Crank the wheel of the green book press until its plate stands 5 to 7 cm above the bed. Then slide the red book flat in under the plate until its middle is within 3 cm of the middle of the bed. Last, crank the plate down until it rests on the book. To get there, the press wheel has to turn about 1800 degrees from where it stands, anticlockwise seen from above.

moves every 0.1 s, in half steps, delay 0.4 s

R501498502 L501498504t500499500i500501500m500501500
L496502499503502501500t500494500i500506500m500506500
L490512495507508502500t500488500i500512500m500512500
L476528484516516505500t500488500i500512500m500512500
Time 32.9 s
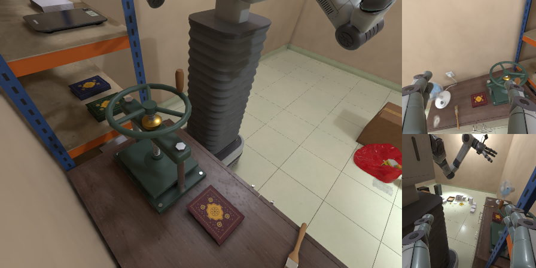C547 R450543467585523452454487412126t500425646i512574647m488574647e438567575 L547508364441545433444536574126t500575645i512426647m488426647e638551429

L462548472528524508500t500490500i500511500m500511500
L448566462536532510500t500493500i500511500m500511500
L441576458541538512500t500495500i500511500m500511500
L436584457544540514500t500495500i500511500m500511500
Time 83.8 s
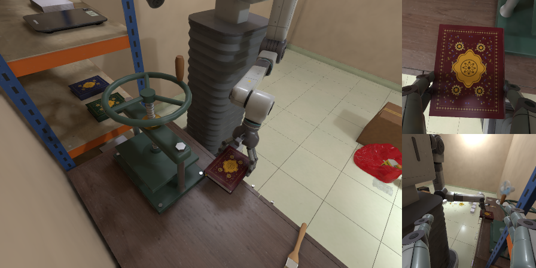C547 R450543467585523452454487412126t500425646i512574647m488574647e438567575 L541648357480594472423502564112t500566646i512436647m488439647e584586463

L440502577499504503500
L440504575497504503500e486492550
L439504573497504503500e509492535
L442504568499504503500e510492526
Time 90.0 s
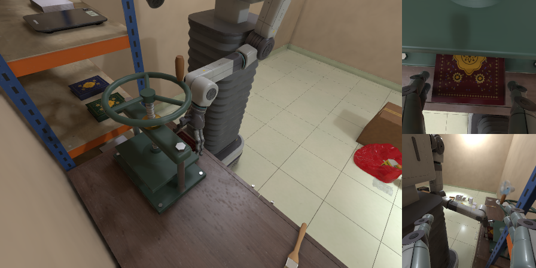C547 R450543467585523452454487412126t500425646i512574647m488574647e438567575 L497655384474592472429502571126t500579644i512422644m488422644e571586471

L572504455491478511500e525496513
L557504449490480509500e513498500
L518502450494486506500e493506483
L484500455e475508468
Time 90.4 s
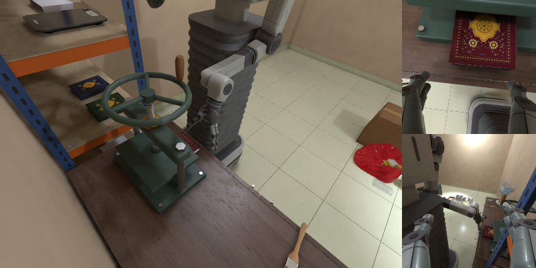C547 R450543467585523452454487412126t500425646i512574647m488574647e438567575 L512655389473590467425502566126t500579644i512422644m488422644e583584483

L464498459e467510460
L464496465e469506461
L464496465
L465496467
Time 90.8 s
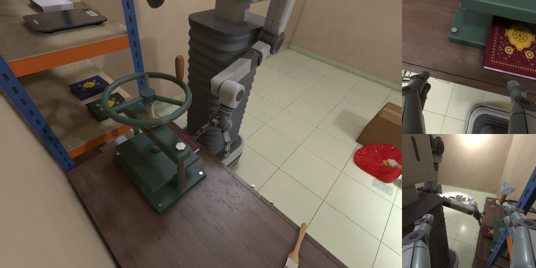C547 R450543467585523452454487412126t500425646i512574647m488574647e438567575 L520656379472587459417500556126t500579644i512422644m488422644e585584483

L467498466
L469498468t500500499
L472498471
L478496477
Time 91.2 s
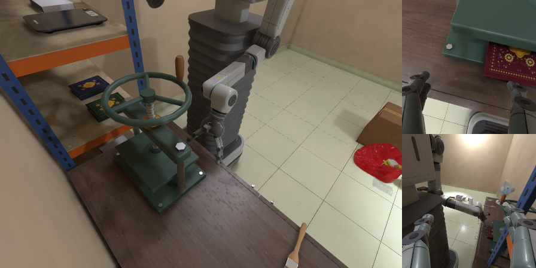C547 R450543467585523452454487412126t500425646i512574647m488574647e438567575 L512656371472587459417500556126t500579644i512422644m488422644e579586475

L490496488
hold
L509496508
L517492516
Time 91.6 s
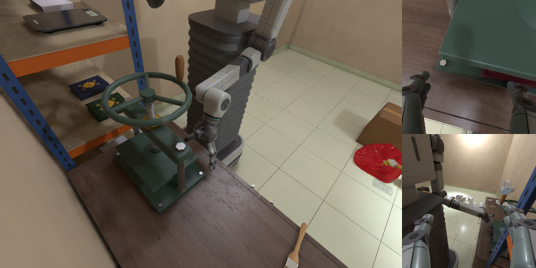C547 R450543467585523452454487412126t500425646i512574647m488574647e438567575 L505656365472587459417500556126t500579643i512422644m488422644e573586468

L530484530500502500500t500500501
L541476544502506499500e545500538
L548462554503514497500e564498539
R503496501 L549450556505524494500
